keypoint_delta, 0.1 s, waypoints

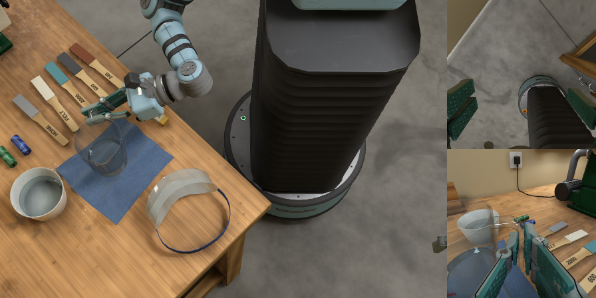R -276 988 498, -93 29 -23, -23 2 97, 7. L 457 971 214, 0 100 0, -100 0 1, 120. Camera 1096, 0 92 39, 100 0 0

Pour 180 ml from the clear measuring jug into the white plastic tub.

R508512499498500508501500495 L500500500501500500501500500
